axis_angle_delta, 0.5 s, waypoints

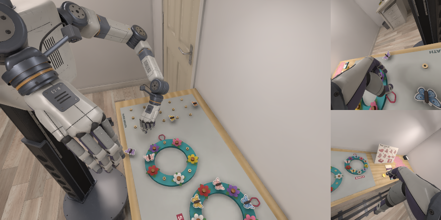R 450 -221 506, 0 0 -100, 98 -21 0, 96, tips 15 -12 123, 21 106 124, 4 106 125, -13 107 122, -28 104 102. L 377 188 86, 10 -4 -99, 31 95 -1, 23, tips 15 -20 124, 15 -73 125, 6 -44 74, -10 -40 66, -21 -39 60. Base. Camera 649 -390 800, -22 70 -68, 95 30 0

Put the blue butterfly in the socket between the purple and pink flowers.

right position: 0.0 0.0 0.0
left position: -3.7 9.3 -1.5; rotation: 0.12 0.13 -0.98 37.4; gripper: 2.4; thumb: 0.0 0.0 0.0; index: 0.0 0.0 0.0; middle: 0.0 0.0 -0.1; little: 0.0 0.1 -0.1
base: 0.0 0.0 0.0
